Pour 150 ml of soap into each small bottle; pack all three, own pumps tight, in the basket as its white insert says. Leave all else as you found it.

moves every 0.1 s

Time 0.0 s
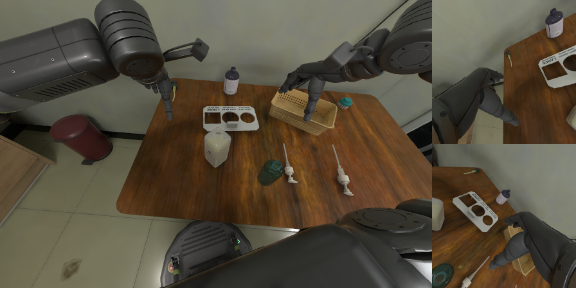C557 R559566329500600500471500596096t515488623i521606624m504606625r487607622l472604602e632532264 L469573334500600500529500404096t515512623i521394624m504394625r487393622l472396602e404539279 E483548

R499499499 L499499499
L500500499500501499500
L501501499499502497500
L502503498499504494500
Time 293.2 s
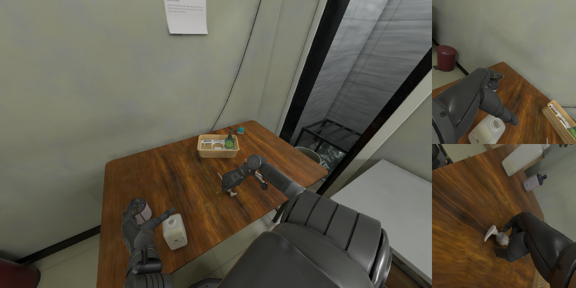C539 R522665360486595528411500454027t515518624i515576625m506543574r490540566l478539560e592615298 L457611305515542590599500483096t515512623i522394624m504394626r487393621l472398604e447638200 E458538

Rt500505500i500496500
hold
hold
Rt500503500i500497500
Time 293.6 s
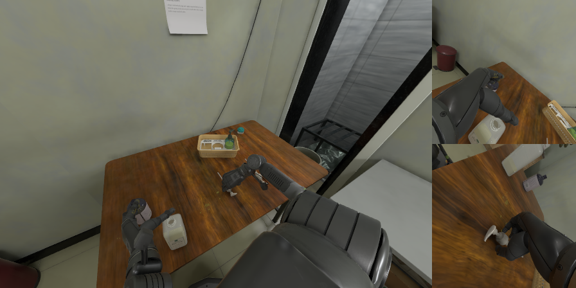C539 R522665360486595528411500455021t515522624i515572625m506543574r490540566l478539560e592615298 L457611305515542590599500483096t515512623i522394624m504394626r487393621l472398604e447638200 E458538

Rt500503500
Ri500497500
Rt500503500i500497500
Rt500503500
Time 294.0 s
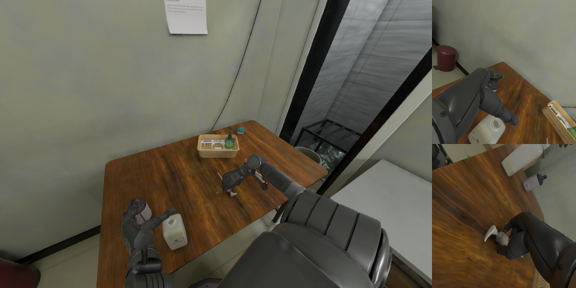C539 R522665360486595528411500455016t515525624i516569625m506543574r490540566l478539560e592615298 L457611305515542590599500483096t515512623i522394624m504394626r487393621l472398604e447638200 E458538

Rt500503500i500497500
Rt500503500i500497500
Rt500504500
Rt500506499i500495499m500500499r500500499l501500499
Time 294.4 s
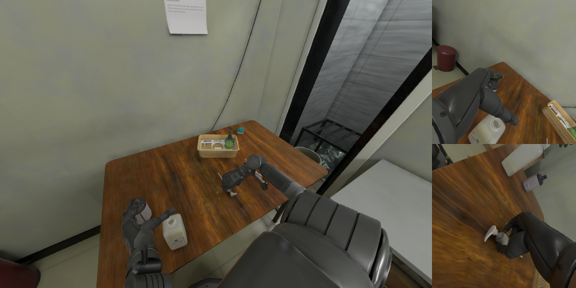C539 R522665360486595528411501455013t515527624i516568625m506543574r490540566l478539560e592615298 L457611305515542590599500483096t515512623i522394624m504394626r487393621l472398604e447638200 E458538

Rt501513496i501487496m500500497r500500497l501500497
Rt502519494i503480494
Ri503481494m500500497r500500497
Rt502519494i503480494m500500497r500500497l500500498
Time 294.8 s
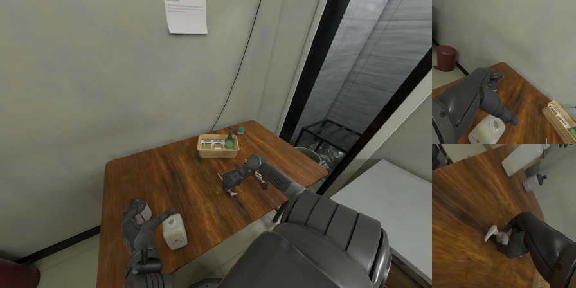C539 R522665360486595528411501455011t515529624i516566625m506543571r490540563l479540557e592615298 L457611305515542590599500483096t515512623i522394624m504394626r487393621l472398604e447638200 E458538

Ri502481494m500500497l500500498
Rm500500497r500500497l500500498
Rm500500497r500500497l501501498
hold
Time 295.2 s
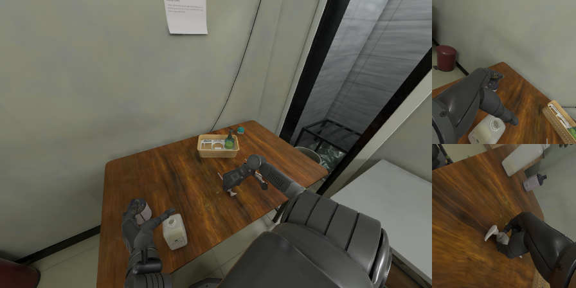C539 R522665360486595528411501455011t515529624i515566625m507544567r490540559l479540554e592615298 L457611305515542590599500483096t515512623i522394624m504394626r487393621l472398604e447638200 E458538

Rm500500497r500501497l500501498
hold
hold
Rt501520494m500501498r499501499l500501498
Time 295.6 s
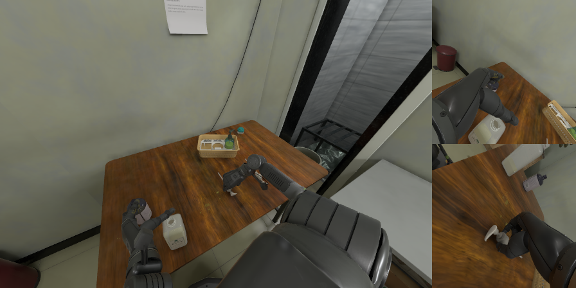C539 R522665360486595528411500455011t515529624i515566625m507544564r491541557l479541552e592615298 L457611305515542590599500483096t515512623i522394624m504394626r487393621l472398604e447638200 E458538

hold
hold
Rr500502499
hold
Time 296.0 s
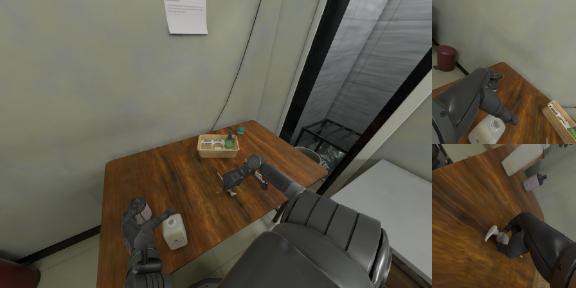C539 R522665360486595528411500455011t515529624i515566625m507545563r490543556l478542551e592615298 L457611305515542590599500483096t515512623i522394624m504394626r487393621l472398604e447638200 E458538

hold
hold
hold
hold
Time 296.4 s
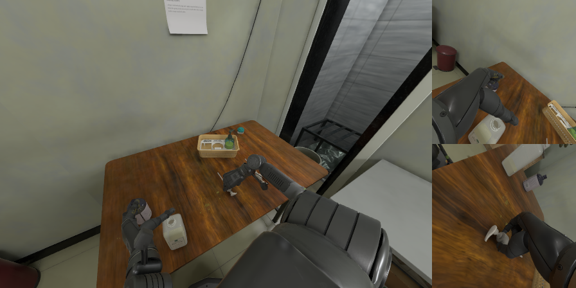C539 R522665360486595528411500455011t515529624i515566625m507545563r490543556l478542551e592615298 L457611305515542590599500483096t515512623i522394624m504394626r487393621l472398604e447638200 E458538

hold
hold
hold
hold
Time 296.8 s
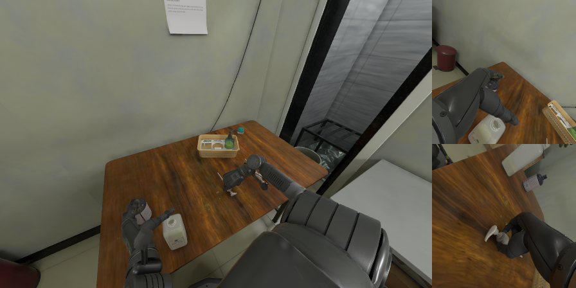C539 R522665360486595528411500455011t515529624i515566625m507545563r490543556l478542551e592615298 L457611305515542590599500483096t515512623i522394624m504394626r487393621l472398604e447638200 E458538

hold
hold
hold
hold
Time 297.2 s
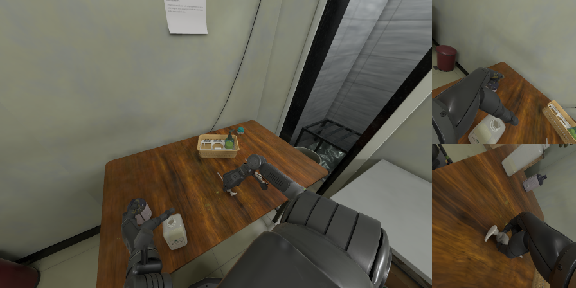C539 R522665360486595528411500455011t515529624i515566625m507545563r490543556l478542551e592615298 L457611305515542590599500483096t515512623i522394624m504394626r487393621l472398604e447638200 E458538

hold
hold
hold
hold
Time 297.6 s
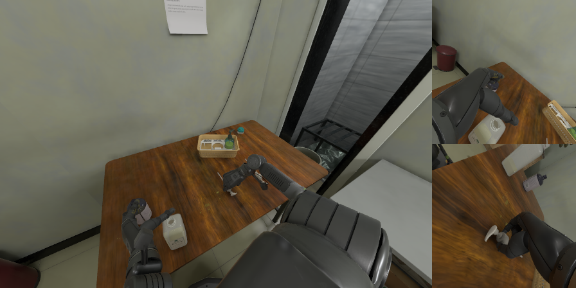C539 R522665360486595528411501455011t515529624i515566625m507545563r490543556l478542551e592615298 L457611305515542590599500483096t515512623i522394624m504394626r487393621l472398604e447638200 E458538

hold
R498496500 L495497501500502500500
R498492500 L491493502500505500500
R498486500 L483487504500508500500
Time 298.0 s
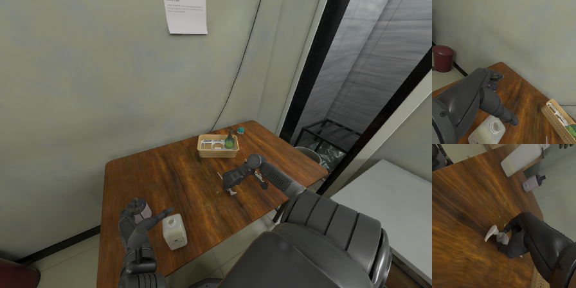C539 R522663360486595528411500455011t515529624i515566625m507545563r490543556l478542551e592614298 L455609305519542589598501479096t515512623i522394624m504394626r487393621l472398604e445638200 E458538

R497481499499500500500 L478482505500511500500
R491476498496501500500 L472478506500515500500
R484474496493503500500 L468478508500518500500e443479502
R475474494489505500500 L465482509500519500500e438473496
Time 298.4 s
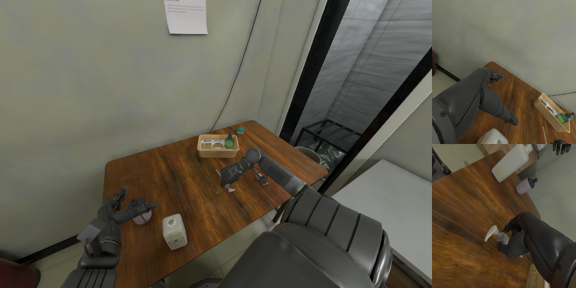C539 R518654358487597522410497457011t515529624i515566625m507545563r490543556l478542551e592612301 L444601308537542583591501459096t515512623i522394624m504394626r487393621l472398604e428632201 E458538

R468475492486506499500 L464487509499519500500
R463476490483507499500 L464493509499519499500
R461476489482508500500e473506521 L463497509499519499500
R460477489481509500500 L463500509500519499500
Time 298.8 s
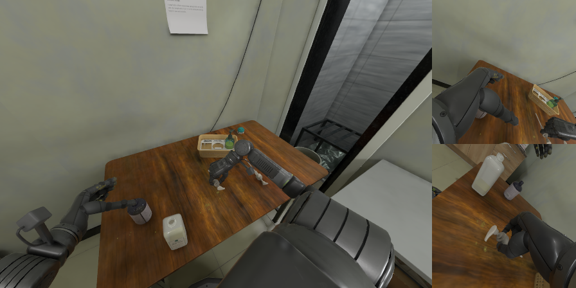C539 R504645353489599500406489468011t515529624i515566625m507545563r490543556l478542551e585613310 L432598311557543570577500436096t515512623i522394624m504394626r487393621l472398604e406619196 E458538

R459477488481508500500 L464502509500518500500
R460478488481508500500 L466508509500517500500
R460478488481508500500 L469516508500516499500
R461478489481509500500 L473526506500514499500
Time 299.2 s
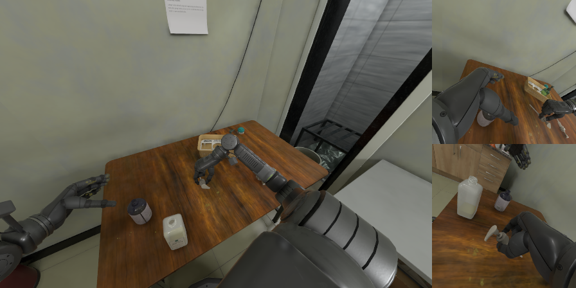C539 R488636348488596475403483482011t515529624i515566625m507545563r490543556l478542551e573615317 L419602314572542555560500420096t515512623i522394624m504394625r487393621l472398604e393604192 E458538

R460478488482509500500 L477536505500512499500
R461478488482508500500 L481544505500511500500
R461478488481508500500 L484549504500510500500
R462479488481509500500 L486551504500510500500
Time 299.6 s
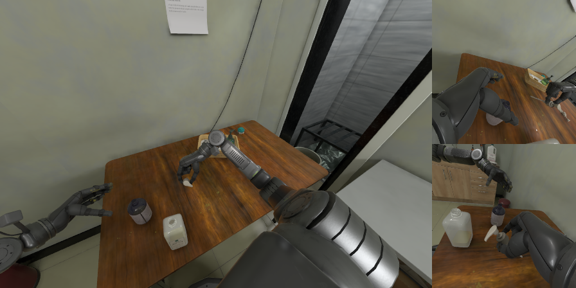C539 R472627342485587453402482498011t515529624i515566625m507545563r490543556l478542551e560617321 L412620316580542543548500412096t515512623i522394624m504394625r487393621l472398604e394605195 E458538

R462479487482509500500 L485551504500510501500
R462479487482508500500 L487546504500509501500
R462478488482508500500 L489539502500507501500
R462479487481509500500 L492528501500505500500
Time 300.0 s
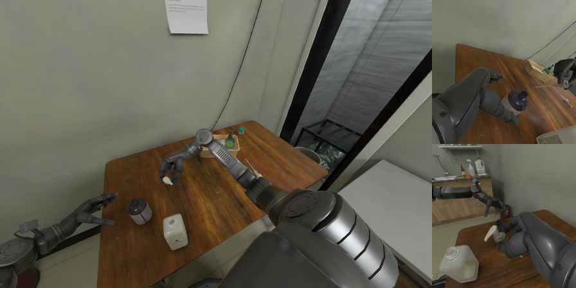C539 R456618337478572434402484514011t515529624i515566625m507545563r490543556l478542551e548618322 L407639317584542533537500407096t515512623i522394624m504394625r487393621l472398604e401612204 E458538

R462479487482509500500 L495517501500503501500
R462479486482508500500 L498508500500502501500
R462479486482508500500
R462479486481509500500
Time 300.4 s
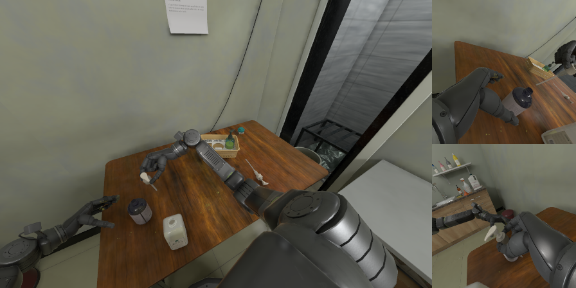C539 R436609330471553421405490528011t515529624i515566625m507545563r490543556l478542551e532618321 L402641317585542532535500406096t515512623i522394624m504394625r487393621l472398604e399613208 E458538

R463480487482509500500
R466481488484508500500
R472484489486507500500
R480489492490505500500
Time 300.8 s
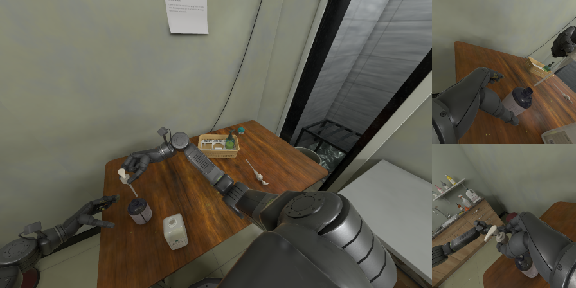C539 R423602326462535414408498539011t515529624i515566625m507545563r490543556l478542551e522619317 L402641317585542532535500406096t515512623i522394624m504394625r487393621l472398604e399613208 E458538

R488493495494503501500
R494495497497502501500
hold
hold
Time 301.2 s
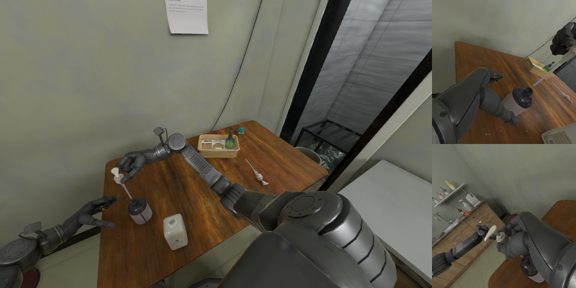C539 R420600325460531414409499542011t515529624i515566625m507545563r490543556l478542551e520620316 L402641317585542532535500406096t515512623i522394624m504394625r487393621l472398604e399613208 E458538

R501499499500500500500
hold
hold
hold
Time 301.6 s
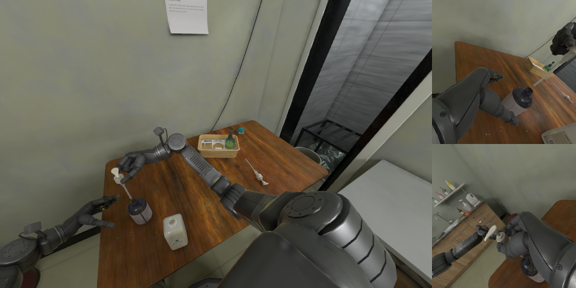C539 R420600325460531414409499542011t515529624i515566625m507545563r490543556l478542551e520620316 L402641317585542532535500406096t515512623i522394624m504394625r487393621l472398604e399613208 E458538

hold
R502499499 L502498500
R503499499
hold
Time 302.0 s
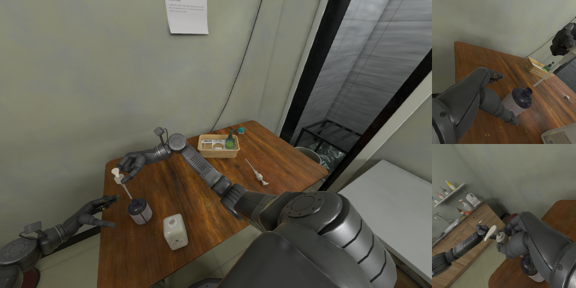C539 R421600325460531414409499542011t515529624i515566625m507545563r490543556l478542551e520620316 L402641317585542532535500406096t515512623i522394624m504394625r487393621l472398604e399613208 E458538

hold
hold
hold
hold
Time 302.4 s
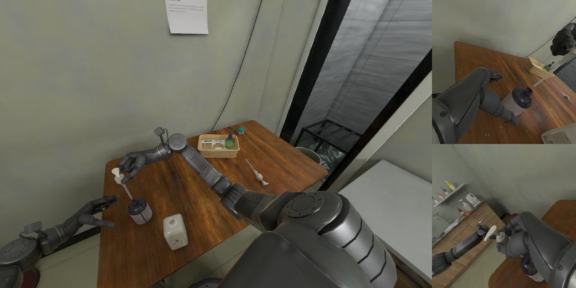C539 R421600325460531414409499542011t515529624i515566625m507545563r490543556l478542551e520620316 L402641317585542532535500406096t515512623i522394624m504394625r487393621l472398604e399613208 E458538

hold
hold
L504500500
L507502501
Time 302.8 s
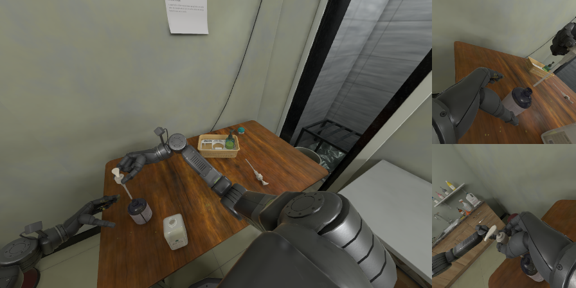C539 R421600325460531414409499542011t515529624i515566625m507545563r490543556l478542551e520620316 L403641317585542532535500406096t515512623i522394624m504394625r487393621l472398604e399613207 E458538

L512505503
L516506505t500498501i500502501m500502500r500503500l500499500
L521508507t500496501m500501500
L524509507t500486503i499507502m500504500
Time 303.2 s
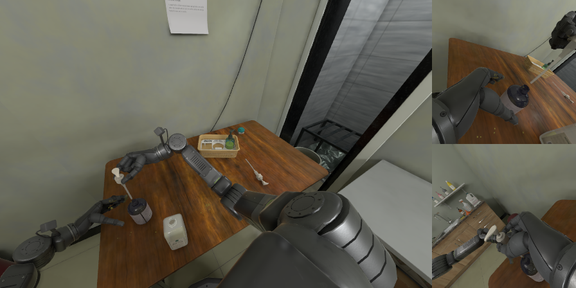C539 R421600325460531414409499542011t515529624i515566625m507545563r490543556l478542551e520620316 L409645319585542532535500406096t515509624i521397625m504395625r487396621l472398604e401615208 E458538

L524510508t500497501i500501500m500501500
L524511508t500502500m500501500
L521509507
L519508505e506504503
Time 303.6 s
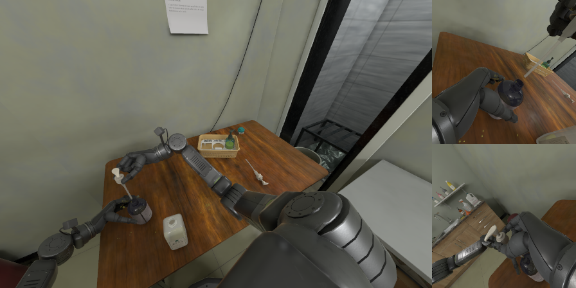C539 R421600325460531414409499542011t515529624i515566625m507545563r490543556l478542551e520620316 L418649323585542532535500406094t515508624i521402627m504397625r487396621l472398603e405618210 E458538

L514505504e504502502
L509503503e503502502
L505501501i500495499e502501501
Le501501500
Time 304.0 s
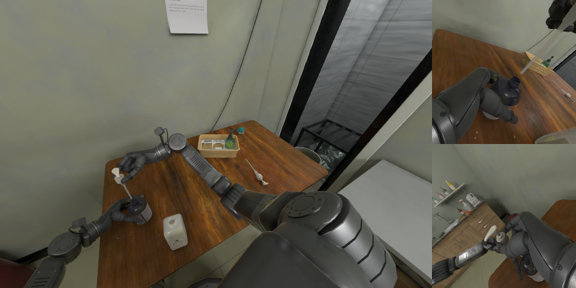C539 R421600325460531414409499542011t515529624i515566625m507545563r490543556l478542551e520620316 L421650324585542532535500406096t515509624i521399626m504397625r487396621l472398603e406619211 E458538

hold
L500499499t500496501i500501500m500502500r500504500
Lt500494500i500505500m500505500r500506500l500501501
Li500505500r500506500
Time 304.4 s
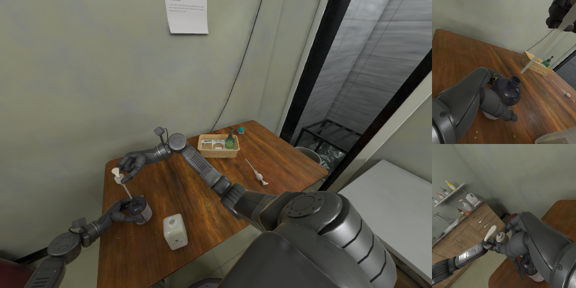C539 R421600325460531414409499542011t515529624i515566625m507545563r490543556l478542551e520620316 L421650324585542532535500406088t515504625i521402626m504400625r487401621l472398604e406619211 E458538

Lt500496500i500504500m500505500r500506500l500502501
Lt500495500i500504500m500505500r500506500l500504502
Lt500494500i500505500m500505500r500506500l500504502
Lm500505500r500506500l500505502
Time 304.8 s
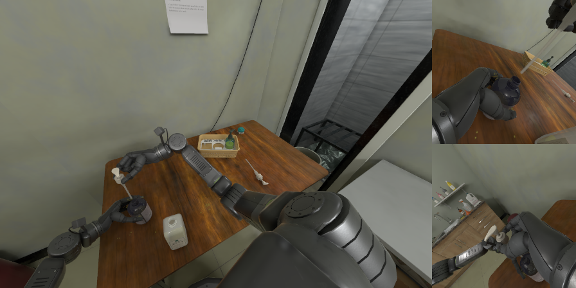C539 R421600325460531414409499542011t515529624i515566625m507545563r490543556l478542551e520620316 L421650324585542532535500406076t515498624i521407626m504406625r487408621l472404607e406619211 E458538

Lt500495500i500504500m500505500r500506500l500505502
Lt500495500i500504500m500505500r500506500l500503501
Lt500495500i500504500m500505500r500500501l500504502
Lt500501500i500504500m500505500l500508501
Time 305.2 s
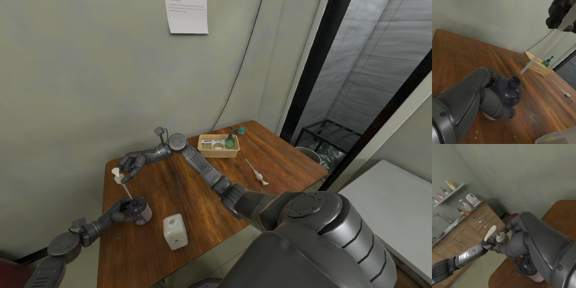C539 R421600325460531414409499542011t515529624i515566625m507545563r490543556l478542551e520620316 L421650324585542532535500406068t515495624i521412626m504412625r487411622l472409609e406619211 E458538

Lt500501500i500504500m500505500l500508501
Li500504500m499500500
Li500505500l500505500
Lt500493501i500502500m500502500l500501500
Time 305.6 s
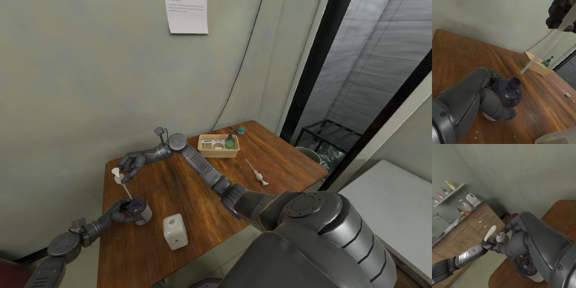C539 R421600325460531414409499542011t515529624i515566625m507545563r490543556l478542551e520620316 L421650324585542532535500406069t515497624i521415625m504412626r487410622l472418609e406619211 E458538

Lt501481500i500507500m500505499r500501500
Lt501471497i500513499m500508499r501503500
Lt501470497i499515499m500509499
Lt501471496i499517498m500511498r500503500l500501500
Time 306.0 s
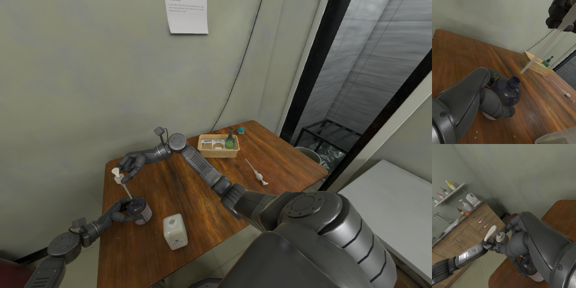C539 R421600325460531414409499542011t515529624i515566625m507545563r490543556l478542551e520620316 L421650324585542532535500406063t515492625i521415625m504413625r488411622l472417609e406619211 E458538

Li499518498m500512498r500504500l500502500
hold
hold
hold
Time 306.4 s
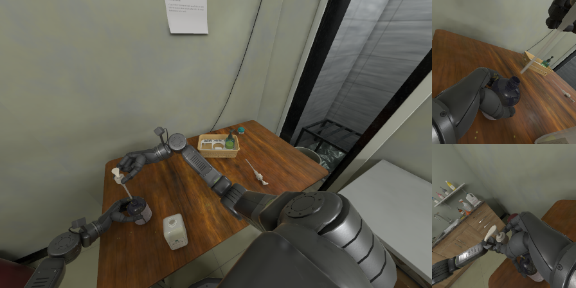C539 R421600325460531414409499542011t515529624i515566625m507545563r490543556l478542551e520620316 L421650324585542532535500406062t516492625i521415625m503414625r487412622l472418609e406619211 E458538

hold
hold
hold
hold
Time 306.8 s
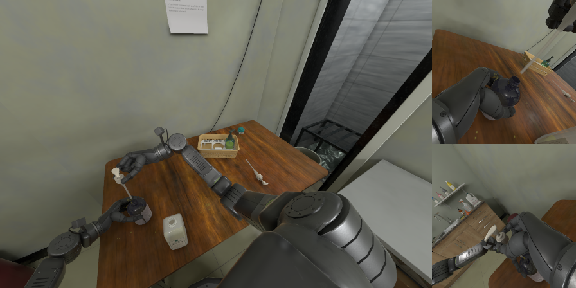C539 R421600325460531414409499542011t515529624i515566625m507545563r490543556l478542551e520620316 L421650324585542532535500406062t516492625i521415625m503414625r487412622l472418609e406619211 E458538

hold
R501500498
R501501497501499500500
R501502496502499500500
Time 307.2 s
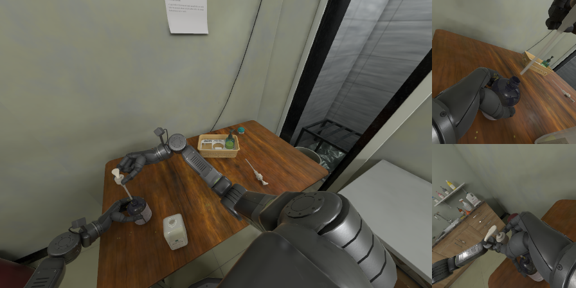C539 R421601324461532414409499541011t515529624i515566625m507545563r490543556l478542551e520620316 L421650324585542532535500406062t516492625i521415625m503414625r487412622l472418609e406619211 E458538

R501503497503499500500
R501504497 Lt499472496m501511499r500503500l501501500
R501504498
R500505498
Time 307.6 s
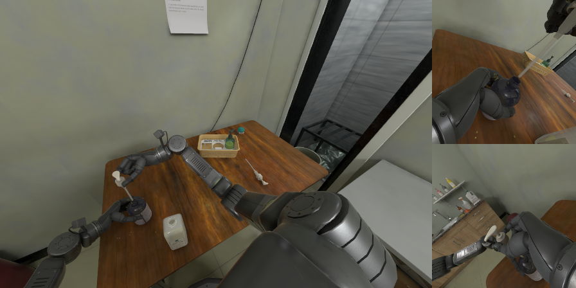C539 R421602323461534414409498540011t515529624i515566625m507545563r490543556l478542551e521620315 L421650324585542532535500406062t515492624i521416625m504414625r487413622l473418609e406619211 E458538

R500506499
R500507499
R501509499
R501512499
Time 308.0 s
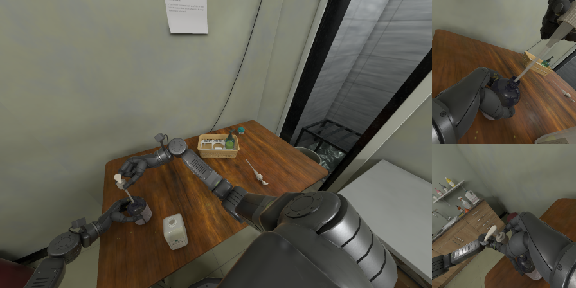C539 R421606323461534414409498540011t515529624i515566625m507545563r490543556l478542551e521621314 L421650324585542532535500406062t515492624i521416625m504414625r487413622l473418609e406619211 E458538

R500516500
R500519500
R500523500
R500525500
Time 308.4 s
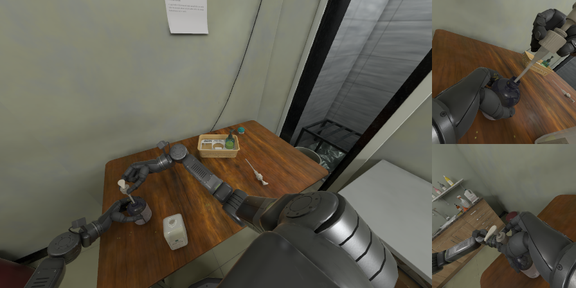C539 R421615324461534414409498540011t515529624i515566625m507545563r490543556l478542551e522623312 L421650324585543532535500406062t515492624i521416625m504414625r487413622l473418609e406619211 E458538

R500526500
R500525500
R500522499
R500520499t503519494e504500501
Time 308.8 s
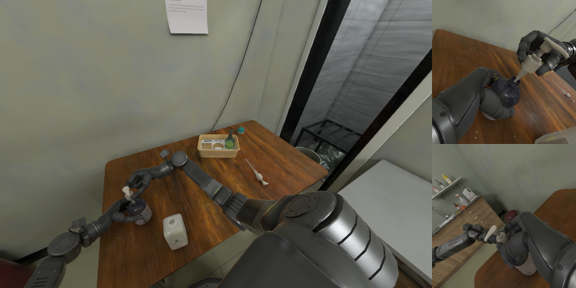C539 R420625324461534414409498540011t515529624i515566625m507545563r490543556l478542551e522625310 L421650324585543532535500406062t515492624i521416625m504414625r487413622l473418609e406619211 E458538

R500516499e505499503
R501512500
R501508500501500500500
R501505500
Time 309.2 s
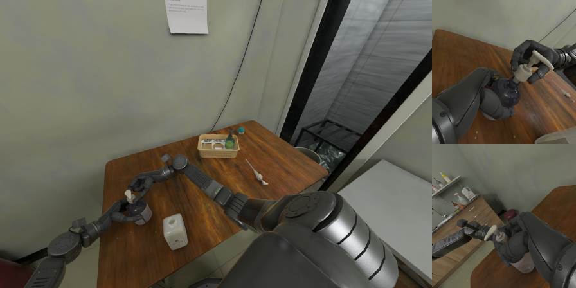C539 R420630324461534414409498540011t516529624i515566625m507545563r490543556l478542551e524625310 L421650324585542532535500406062t515492624i521416625m504414625r487413622l473418609e406619211 E458538

hold
Lt500471496i500517499l499501500
hold
hold
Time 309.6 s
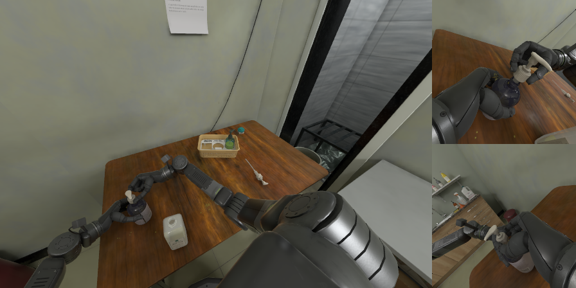C539 R420631324461534414409498540011t516529624i515566625m507545563r490543556l478542551e524625310 L421650324585542532535500406062t515492624i521416626m504414625r487412622l472418609e406619211 E458538

hold
hold
hold
hold
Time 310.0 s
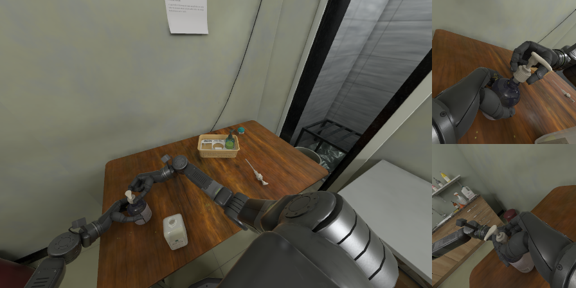C539 R420631324461534414409498540011t516529624i515566625m507545563r490543556l478542551e524625310 L421650324585542532535500406062t515492624i521416626m504414625r487412622l472418609e406619211 E458538

hold
hold
R500500499
R500501499
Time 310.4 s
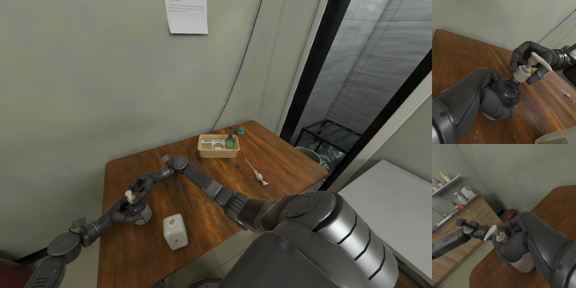C539 R420631324461534414409498540011t516529624i515566625m507545563r490543556l478542551e523625310 L421650324585542532535500406062t515492624i521416626m504414625r487412622l472418609e406619211 E458538

R500502499
R501503499499501500500
R501505499 Ll501501500
R501506499t501519494
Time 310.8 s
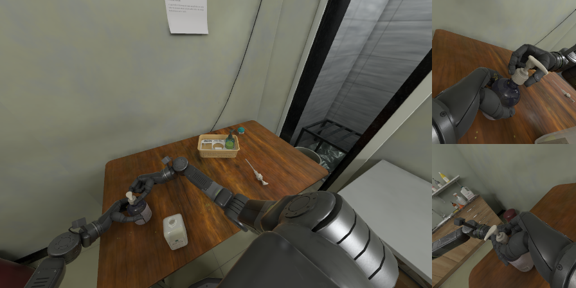C539 R420633324461534414409498541011t516529624i515566625m507545563r490543556l478542551e524625309 L421650324585542532535500406062t515492624i521416626m504414625r487412622l472418609e406619211 E458538

R500506499
R500506499
R500505499
R500504499
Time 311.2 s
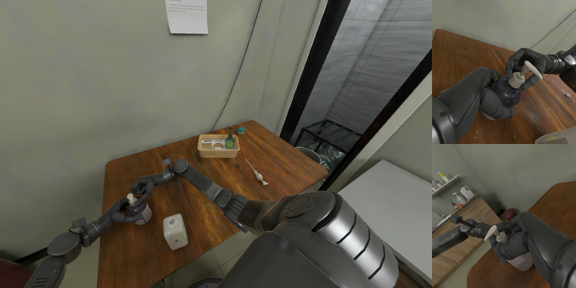C539 R420635324461534414409498541011t515529624i515566625m507545563r490543556l478542551e523626309 L421650324585542532535500406062t515492624i521416626m504414625r487412622l472418609e406619211 E458538

R501503499
R501502499
hold
hold
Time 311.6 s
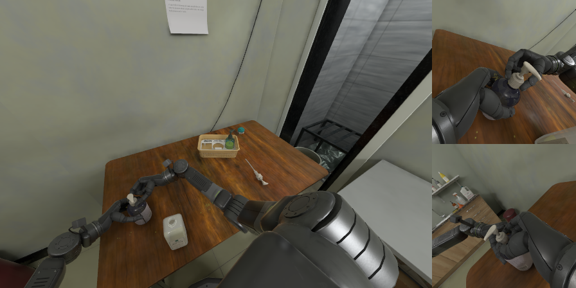C539 R420636324461533414409498541011t516529624i515566625m507545563r490543556l478542551e523626308 L421650324585542532535500406062t515492624i521416626m504414625r487412622l472418609e406619211 E458538

hold
hold
hold
hold
